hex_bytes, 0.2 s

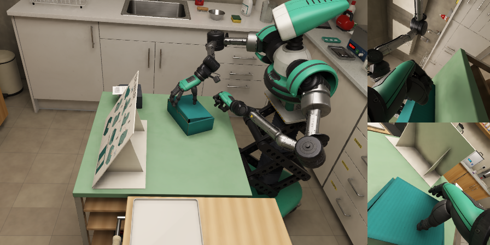R 74 788 1203, -9 100 -4, -92 -10 -38, 94, tips 15 -7 124, 21 101 126, 4 101 125, -12 102 121, -28 100 105. L 234 820 1255, -56 73 40, 15 57 -81, 0, tips 21 -45 81, 17 -48 124, 6 -43 74, -10 -40 66, -22 -39 59. Base. Camera 1683, 5 60 80, 100 -9 0

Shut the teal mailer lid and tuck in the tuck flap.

80180982A7F08017FE2BA800800800800800800800800800800800800800800800800800800800800800FFF800800800800800800800800800800800800800800800800800800
